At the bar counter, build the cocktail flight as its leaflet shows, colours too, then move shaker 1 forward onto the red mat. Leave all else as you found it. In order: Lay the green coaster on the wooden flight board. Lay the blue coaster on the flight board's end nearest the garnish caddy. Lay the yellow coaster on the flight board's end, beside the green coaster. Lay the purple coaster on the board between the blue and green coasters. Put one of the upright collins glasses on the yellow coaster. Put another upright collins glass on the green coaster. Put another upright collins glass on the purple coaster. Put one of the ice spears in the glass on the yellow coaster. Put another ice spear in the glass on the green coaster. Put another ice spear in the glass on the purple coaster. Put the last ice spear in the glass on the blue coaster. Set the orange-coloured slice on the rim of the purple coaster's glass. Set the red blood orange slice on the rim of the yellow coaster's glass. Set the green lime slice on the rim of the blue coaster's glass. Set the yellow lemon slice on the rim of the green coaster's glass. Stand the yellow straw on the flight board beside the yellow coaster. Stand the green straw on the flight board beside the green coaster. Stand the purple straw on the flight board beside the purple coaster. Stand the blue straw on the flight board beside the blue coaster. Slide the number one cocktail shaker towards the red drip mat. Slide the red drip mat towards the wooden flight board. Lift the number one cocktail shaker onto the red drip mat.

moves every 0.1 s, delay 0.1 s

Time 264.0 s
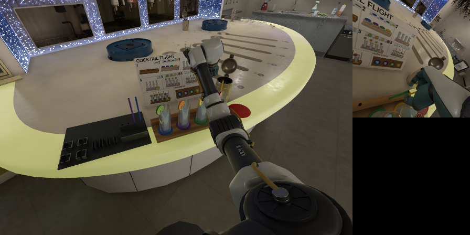C542 R537593423503600501525498597013t515527624i515567625m507544573r490541565l478539559e538589331 E465541

R473490490500495500500m500500501
R459492486500494500500
R449493483500493500500
R443495482500492501500
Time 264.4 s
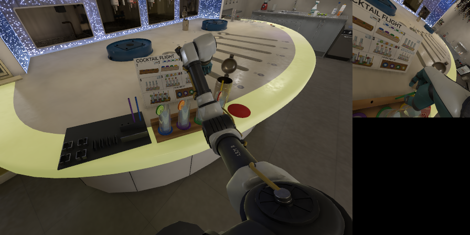C542 R525590419503600501518498598013t515527624i515567625m507544574r490540566l479539559e532589331 E465541

R440496481500491501500
R442497481499491500500
R442497481499491500500
R442498480499490501500
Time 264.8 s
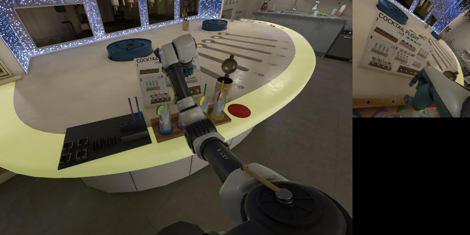C542 R502589413502600501507499600013t515527624i515567625m507544574r490540566l479539559e518592329 E465541

R441498480500490501500
R442498480500490501500
R442498479500490500500
R443498478500490500500
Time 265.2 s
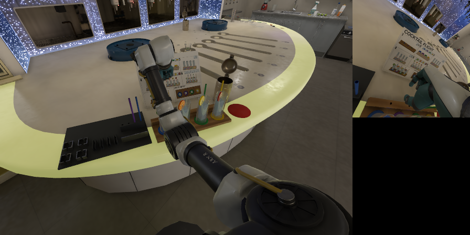C542 R479589406501600501493499600013t515527624i515567625m507544574r490540566l479539559e502592324 E465541

R443497477500491501500
R444497477500491501500
R445497477499492501500
R454497480500493500500
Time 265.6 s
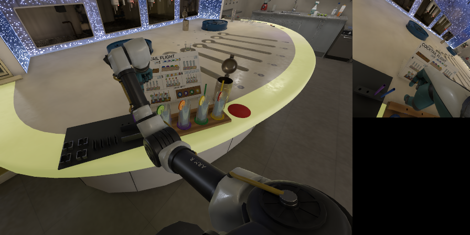C542 R457588398501600501481499598013t515527624i515567625m507544574r490540566l479539559e488590317 E465541

R465499484500494500500
R478502489500496501500
R490508494500498501500
R497510497
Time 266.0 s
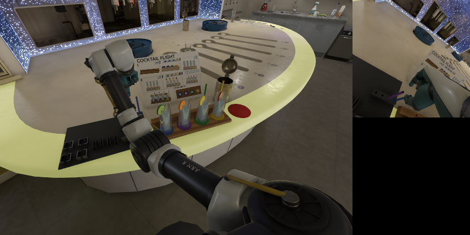C542 R445589393500600501474500597013t515527624i515567625m507544574r490540566l479539559e480588312 E465541

R500506498500499500500
hold
hold
hold
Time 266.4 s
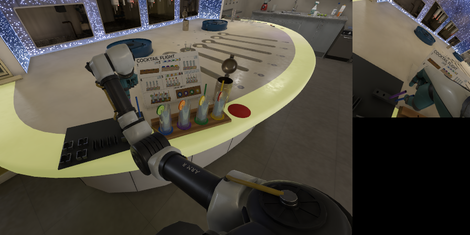C542 R444592392500600500473500596013t515527624i515567625m507544574r490540566l479539559e480590311 E465541

hold
hold
hold
R499506499
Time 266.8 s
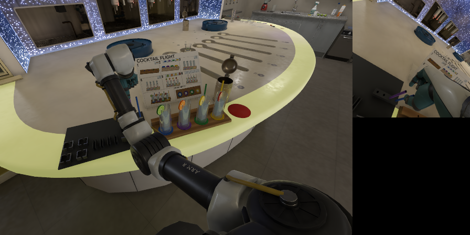C542 R445592392500600500473500596013t515527624i515567625m507544574r490540566l479539559e480590311 E465541

R499514499500501500500
R499519498
R500516498
R500510498
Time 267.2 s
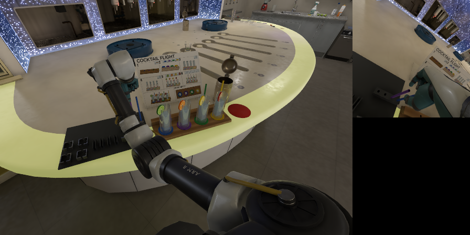C542 R444597392500600500474500596013t515527624i515567625m507544574r490540566l479539559e481592310 E465541

hold
hold
hold
Rt500505500i500497500
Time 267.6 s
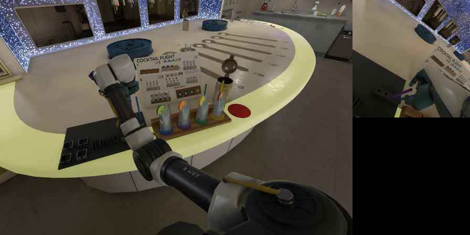C542 R444599392500600500474500596013t515527624i515567625m507544574r490540566l479539559e482594309 E465541

hold
Ri500497500
Rt500504500i500496500
Rt500504500
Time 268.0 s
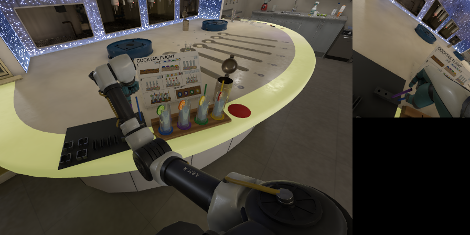C542 R444599392500600500474500596007t515532624i515564625m507544574r490540566l479539559e482594309 E465541

Rt500504500i500496500
Rt500504500i501496500
Rt500504500i501496500
Rt499504500i500496500
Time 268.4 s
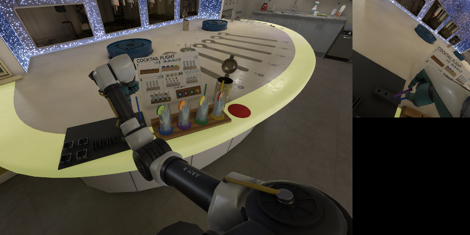C542 R444599392500600500474500596000t515537624i516559625m507544574r490540566l479539559e482594309 E465541

Rt500501500i500499500
Rt500504498i500495498m500500499r500500499l500500499
Rt501507497i501493497m500500497r500500497l501500497
hold
